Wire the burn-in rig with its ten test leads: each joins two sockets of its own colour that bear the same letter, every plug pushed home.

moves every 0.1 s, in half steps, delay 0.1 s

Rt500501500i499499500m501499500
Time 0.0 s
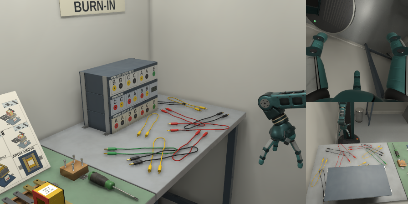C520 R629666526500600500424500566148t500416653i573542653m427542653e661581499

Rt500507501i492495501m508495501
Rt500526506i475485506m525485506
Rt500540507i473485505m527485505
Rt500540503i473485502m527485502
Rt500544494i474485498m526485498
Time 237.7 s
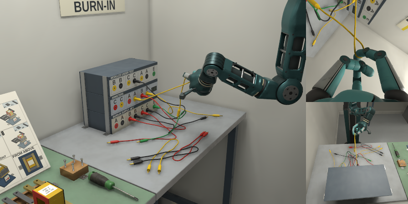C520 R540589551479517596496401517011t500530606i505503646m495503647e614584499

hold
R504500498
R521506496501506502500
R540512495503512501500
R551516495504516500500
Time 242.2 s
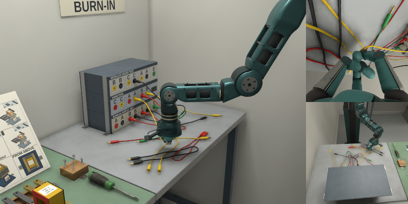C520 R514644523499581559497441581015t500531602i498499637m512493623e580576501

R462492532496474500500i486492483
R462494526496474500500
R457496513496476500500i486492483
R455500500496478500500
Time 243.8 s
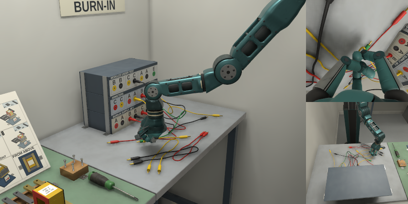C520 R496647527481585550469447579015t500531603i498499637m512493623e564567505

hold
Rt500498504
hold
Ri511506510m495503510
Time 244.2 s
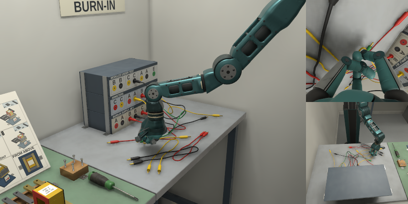C520 R496647526481585550469447579015t500531602i498499637m512493623e564567505

Rt500499505i516509513m483510518
Rt500499504i516509511
Ri512507508m481511516
Rm487508511
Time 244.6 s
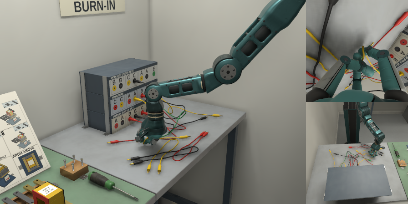C520 R496647526481585550469447579014t500530606i513507649m499501639e564567505

Rm490506509
Rm492505507
Rm494503505
Rt500500499
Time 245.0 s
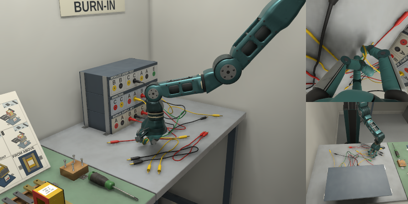C520 R496648526481585550469447579027t500529606i517510652m485508650e564567505

hold
Rt500500501
Rt500500501
hold
R498496501
R494488501
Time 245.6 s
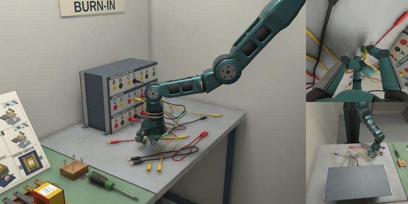C520 R496648526481585550469447579029t500530607i517510652m484509652e564567505

R489480501
R488476499
R487474500
R485470501
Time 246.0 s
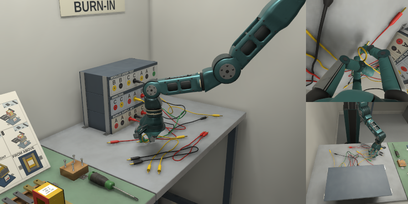C520 R494644526481585550469447579029t500530606i517510652m484510652e563566505

R488474499
hold
R500498500
hold
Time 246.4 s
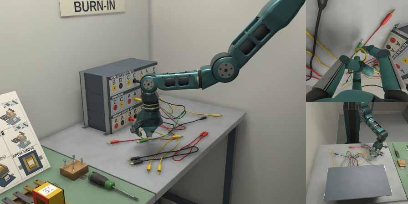C520 R492639526481585550469447579029t500530607i517510652m483510652e562565505

hold
hold
Ri510506500
Ri516509501
Ri519511502
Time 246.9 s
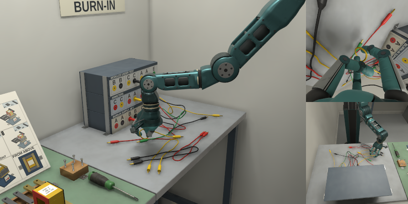C520 R492639526481585550469447579031t500530606i519511653m483510652e562565505

Ri521512501
Ri520512500
Ri516509498
Ri510506498
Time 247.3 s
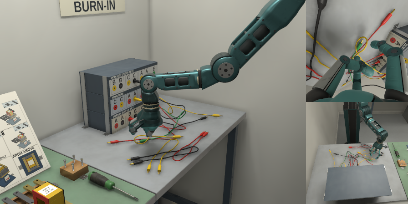C520 R492639526481585550469447579049t500530607i543525654m483510652e562565505

hold
hold
hold
R513470498505520502500
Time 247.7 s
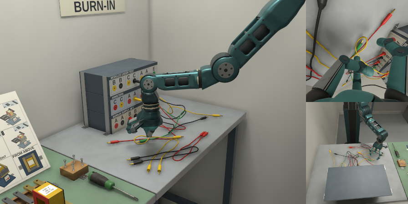C520 R492639526481585550469447579057t500530607i553531652m483510652e562565505

R526444494511540504500
R532456497508548503500
R533480504503550501500
R531494513502550499500
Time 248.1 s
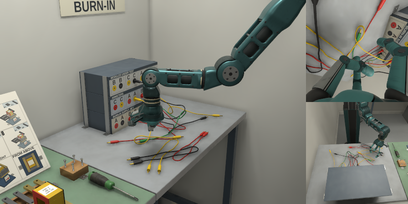C520 R497631526492582557489443581057t500530606i553531652m483510652e565568503

R532502520502550499500
R534504523500550500500
R537502524500548500500
R536502527500548500500
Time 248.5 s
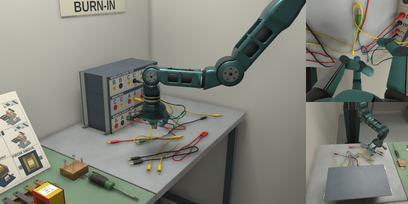C520 R505631530515582556521442579057t500529607i553531652m483510652e566568504

R534504528500548500500
R531506531500548500500
R530510532500548500500
R530520534500548500500
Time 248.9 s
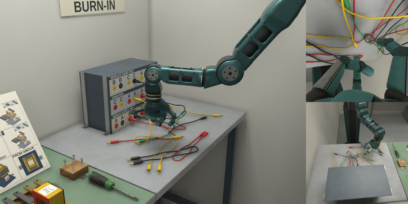C520 R513632536534582547548442566057t500530606i553531652m483510652e567569508

R530530534501548502500
R525548528501544502500
R518560522500536500500
R509542513500520500500
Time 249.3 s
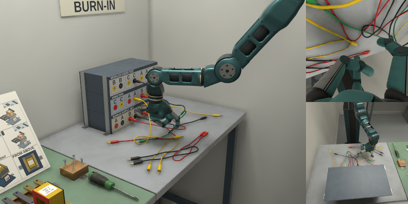C520 R520639542548582532568443545057t500529607i553531652m483510652e566568513

hold
R499500498501500502500
hold
hold
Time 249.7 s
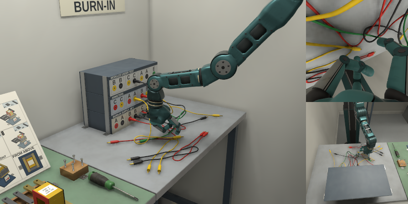C520 R521644544551582527572442538057t500530606i553531652m483510652e564566515

hold
hold
Ri482489500
Ri482489502
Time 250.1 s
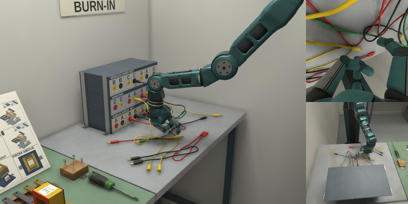C520 R521644543550582527572443538057t500530607i553531652m483510652e565566515

R500500500i483490502
Ri484491501
Ri483490499
Ri485491498
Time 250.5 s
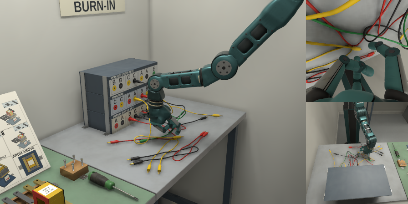C520 R521644543550582528572443538041t500530607i533519654m483510652e564566515

hold
Ri495497499
hold
hold
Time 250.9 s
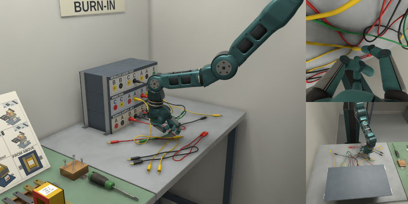C520 R521644543550582528572443538030t500530606i518510653m483510652e564566515

R518516504500496500500
R533532508500492500500
R528530506
R510518502500498500500
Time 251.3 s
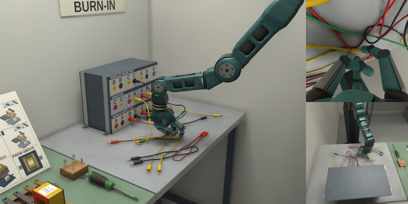C520 R525648545550582529571442541029t500529607i517510652m483510652e568568515

R502512499
R497506499
R491502496
R486500494
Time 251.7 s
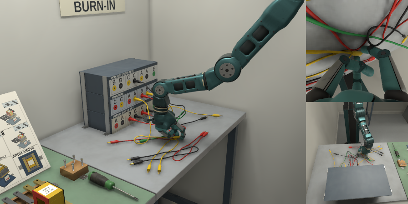C520 R526650545550582529571442541029t500530606i517510652m483510652e568568515

R483500493
R483500493
R481500494
R483500493
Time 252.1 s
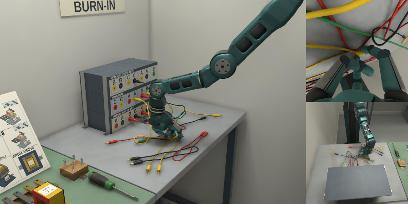C520 R522650543550582530571442541029t500530607i517510653m483510652e563565515

R488500495
R497500499
R504500503
R511500504
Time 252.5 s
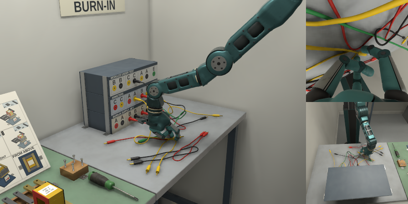C520 R520650542550582529571442541029t500530606i517510653m483510652e560562516

R509500504
hold
hold
hold
Rm518490492
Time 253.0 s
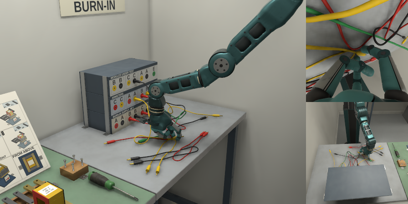C520 R522650543549582529571442541029t500530606i517510653m483510652e562564516

Ri493496500m522487486
Ri478487486m498501501
R500500500i478487486m501499503
Ri479488487m517490485
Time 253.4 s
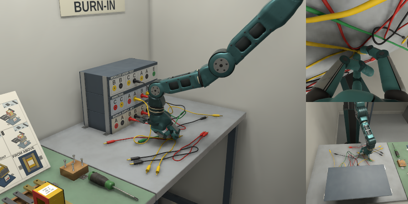C520 R521650543549582530571442541019t500529607i511506650m490506650e562564516

Ri489494494m527484477
Ri495498498m528483475
Ri491495493m519489484
Rt500500499i490494493
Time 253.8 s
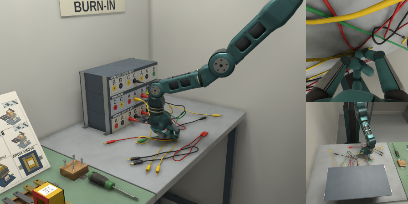C520 R521650543549582529571442541011t500529607i503502645m493504648e562564516

hold
hold
Rt500500501
Ri496498501m500500502
Ri510506506m490506505
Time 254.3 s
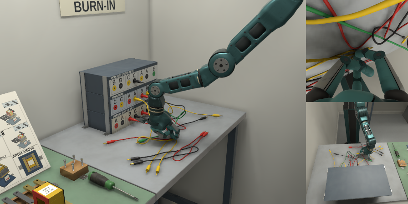C520 R521650543549582529571442541011t500530606i503502645m493504648e562564516

Ri513507506
Ri520512508
Ri523513509
Rt500500499i525514508
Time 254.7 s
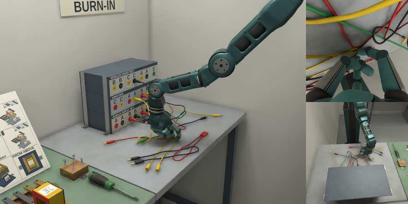C520 R521650543549582529571442541026t500529607i513508650m484509652e562564516

Ri524514506
Ri509505502
Ri492495498
Rt500500501i485491497
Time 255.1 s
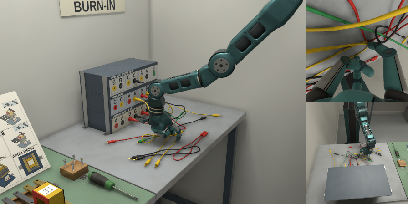C520 R521650543550582530571442541042t500530606i533519656m483510652e562564516

Ri481489495
Ri477487491
Ri477486488
Ri484491492
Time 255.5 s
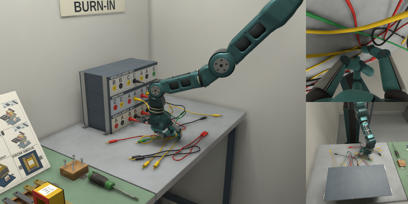C520 R521650543549582530571442541028t500530607i514508651m482510653e562564516

Ri501500501
Ri509505505
Ri510506505
Ri508505504
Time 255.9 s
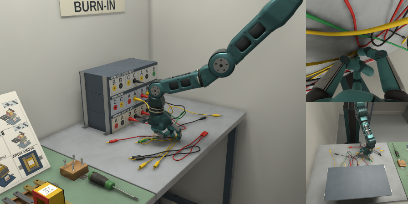C520 R521650543550582529571442541025t500530607i510506649m482510653e562564516

hold
Rt500500499
hold
hold
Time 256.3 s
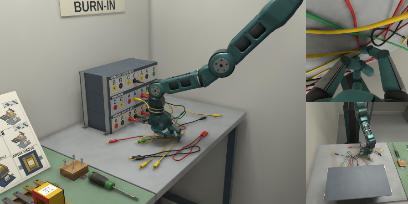C520 R521650543550582529571442541029t500530606i515509652m482510653e562564516

Rt500500501
hold
hold
hold
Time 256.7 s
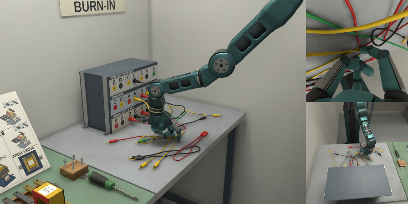C520 R521650543550582529571442541029t500530607i515509652m482510653e562564516

R498490501
R498478501
R500472500500502500500
R502472499500504500500
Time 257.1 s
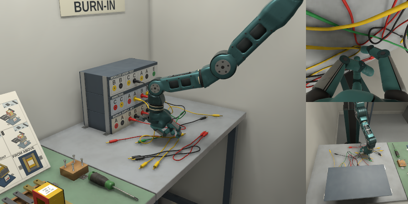C520 R521647543549582529571443541030t500530607i517510653m482510653e563565515

R501482502
hold
R500500500
hold
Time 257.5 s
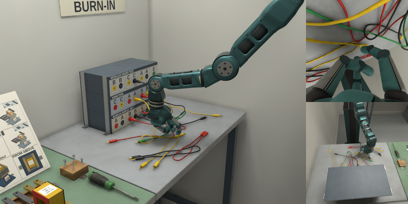C520 R521644543550582529572443540029t500530607i517510653m483510653e565567515

R501498502
R509496509500496500500
R516496519500492500500
R520500521500492500500
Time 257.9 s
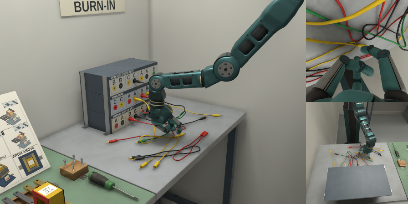C520 R523644544549582530571443542030t500530607i517510653m483510653e566567515

R516502519500492500500
R509504509
hold
hold
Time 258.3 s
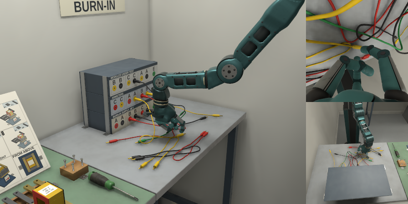C520 R525644547548582532569443545029t500530607i517510653m483510653e570569515

hold
R502516504
R504532504
R504528503
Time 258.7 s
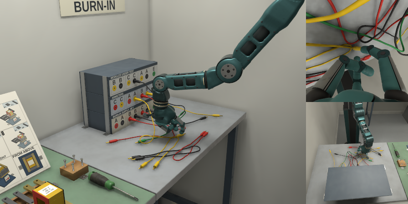C520 R525646548548582532569442544030t500530607i517510653m483510653e569569516

R501518502
R500512500
hold
R500502500
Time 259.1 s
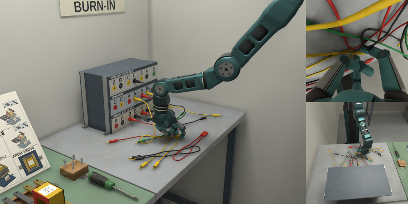C520 R526650548548582532569442544030t500530607i517510653m483510653e567568517

hold
hold
hold
Ri491495500m509495500
Ri478487486m522487486
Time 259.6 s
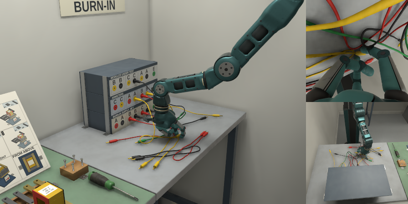C520 R526650548548582532569443545029t500530607i516510653m483510653e567568517

Ri478487486m514492495
Rm520488485
Rm521488485
hold
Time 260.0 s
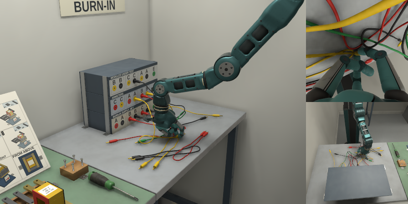C520 R526650548548582532569443544019t500530607i510506650m489506651e567568517

hold
Rt500500499i483490488
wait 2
R496460493504486494500
R494422487509472487500
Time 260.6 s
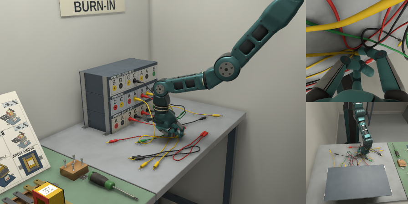C520 R526649548548581533568442545019t500530606i510506651m489506651e567568517

R495416489515466481500
R498428492520462477500
R500442496523462475500
R497452499523462475500
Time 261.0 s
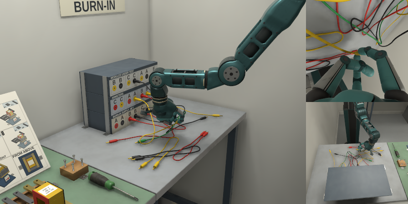C520 R525632546547569555545428553019t500529606i510506651m489506651e569570511

R498458501524462477500
R498462501526462480500
R497460504528460484500
R498458505524458486500
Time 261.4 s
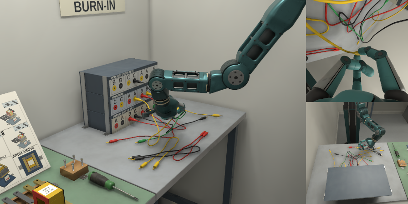C520 R524622547537550579517413547019t500530606i510506651m489506651e570572504

R496454511521456487500
R494450519520454490500
R492450529518452491500
R489452537516452492500
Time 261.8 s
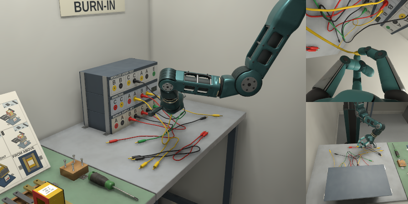C520 R522611551510534593496406535019t500530606i510506651m489506651e580576501

R488452544515454495500
R487454549515454495500
R483460555513452494500
R480466559511450495500
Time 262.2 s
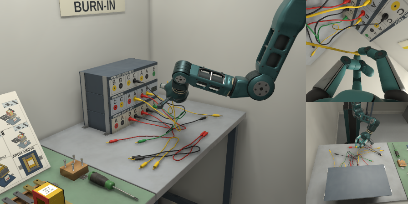C520 R518601561477524594481404520019t500529606i510506651m489506651e591580502

R477476565507450492500
R472484570501452488500
R470486573492458479500
R466486575484464472500
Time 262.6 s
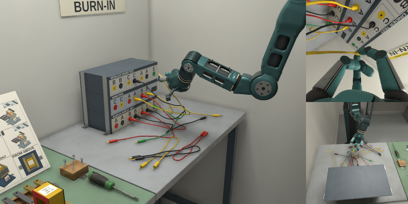C520 R512596576447525581469405509019t500530606i510506651m489506651e597582506

R463488568478472464500
R463490559474482462500
R464498545471492461500
R467510532469500460500
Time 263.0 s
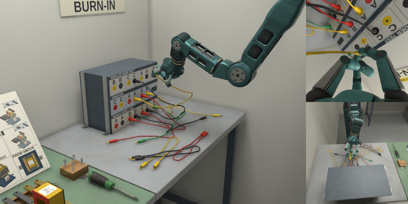C520 R504594589444553564444419517019t500529606i510506651m489506651e581574520

R471520522472506462500
R474524515474508466500
R482520509481508476500
R493508504492504488500
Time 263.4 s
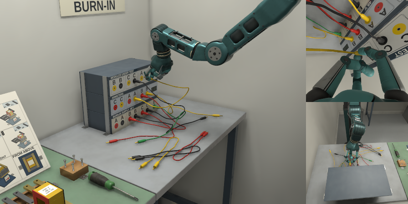C520 R498599594463577552426442534019t500530606i510506651m489506651e562557533

hold
hold
hold
hold
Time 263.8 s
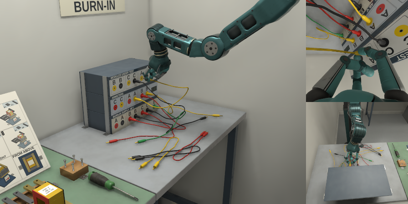C520 R498600594466579551425445536019t500530606i510506651m489506651e559553535

hold
hold
hold
R496498502499500498500
